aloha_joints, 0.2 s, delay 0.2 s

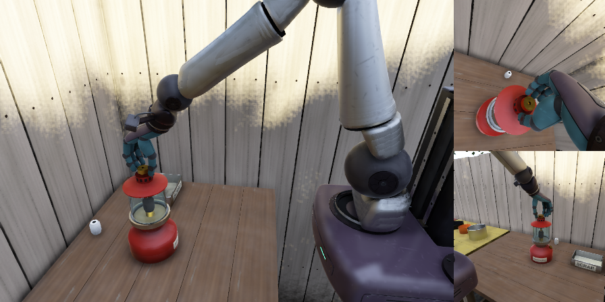R joints 9 22 0 105 -24 19 35, 577 -98 1093, 0 1 -100, 92 -40 -1, 38, tips 15 20 124, 21 74 125, 4 74 125, -12 74 122, -28 76 110. Torso joints 769. Base. Camera 311 483 1457, 8 -88 -46, -100 -9 1
[0.165, 0.382, -0.003, 1.826, -0.425, 0.336, 0.606, 0.40, 0.015, 0.020, 0.124, 0.021, 0.074, 0.125, 0.004, 0.074, 0.125, -0.012, 0.074, 0.122, -0.028, 0.076, 0.110, 0.769, 0.000, 0.000, 0.000]

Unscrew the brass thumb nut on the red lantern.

[-0.310, 0.531, -0.418, 1.648, -0.543, 0.788, 1.491, 0.40, 0.016, 0.019, 0.124, 0.021, 0.073, 0.125, 0.004, 0.074, 0.125, -0.012, 0.074, 0.122, -0.028, 0.076, 0.110, 0.769, 0.000, 0.000, 0.000]
